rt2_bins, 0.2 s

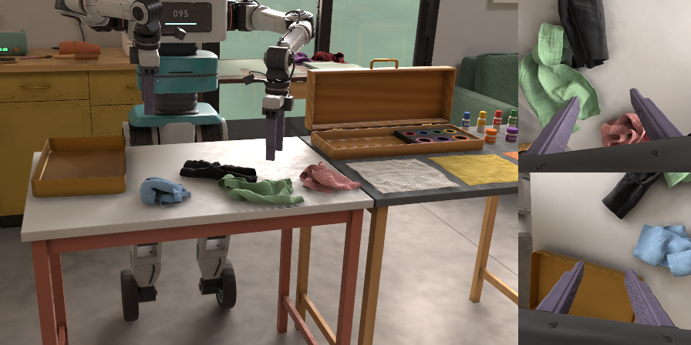R 517 -149 227, -26 0 -97, 97 -2 -26, 65. L 600 189 97, 0 0 -100, -85 52 0, 80. Base. Camera 2111 -300 618, -90 27 -35, 27 96 3

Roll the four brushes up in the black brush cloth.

0 109 142 119 126 123 116 126 125 124 127 128 128 125 96 128 128 128
